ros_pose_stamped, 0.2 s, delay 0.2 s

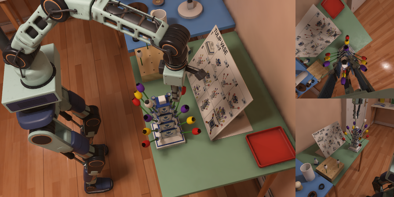R 547 -294 325, -1 10 -100, -42 -90 -9, 27. Base. Camera 437 -905 1212, 1 57 -82, 97 -20 -13
pose: {position: {x: 0.5465, y: -0.2940, z: 0.3252}, orientation: {x: -0.975, y: 0.217, z: 0.015, w: 0.047}}
gripper: {position: 0.0267}
base: {forward: 0.0000, left: 0.0000, turn_left: 0.000}

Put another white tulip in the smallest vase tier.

pose: {position: {x: 0.5442, y: -0.2921, z: 0.3155}, orientation: {x: -0.975, y: 0.217, z: 0.014, w: 0.047}}
gripper: {position: 0.0219}
